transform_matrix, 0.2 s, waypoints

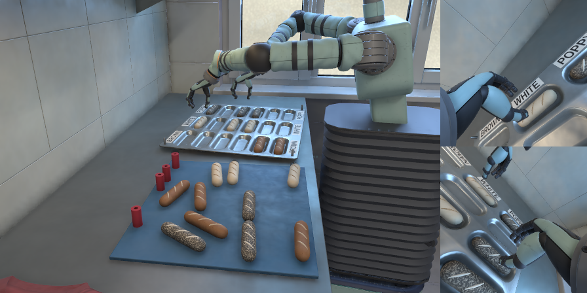R 548 -130 845, 0 0 -100, 100 6 0, 41, tips 13 13 104, 18 66 106, 3 66 105. L 678 45 847, 0 0 -100, -100 -7 0, 40, tips 13 -13 104, 18 -66 105, 3 -65 105. Base. Camera 186 1397 1270, 27 -88 -39, -96 -29 -1
right matrix: -0.057 0.998 0.003 0.548 0.998 0.057 0.000 -0.130 0.000 0.003 -1.000 0.845; gripper: 0.041; thumb: 0.013 0.013 0.104; index: 0.018 0.066 0.106; middle: 0.003 0.066 0.105
left matrix: 0.073 -0.997 0.000 0.678 -0.997 -0.073 0.001 0.045 -0.001 0.000 -1.000 0.847; gripper: 0.040; thumb: 0.013 -0.013 0.104; index: 0.018 -0.066 0.105; middle: 0.003 -0.065 0.105
base: 0.000 0.000 0.000

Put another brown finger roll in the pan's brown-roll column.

right matrix: -0.057 0.998 0.001 0.549 0.998 0.057 -0.002 -0.131 -0.002 0.001 -1.000 0.858; index: 0.018 0.066 0.105; middle: 0.003 0.065 0.105
left matrix: 0.073 -0.997 -0.003 0.678 -0.997 -0.073 0.002 0.045 -0.002 0.003 -1.000 0.858; thumb: 0.013 -0.012 0.104; index: 0.018 -0.065 0.105; middle: 0.003 -0.066 0.106
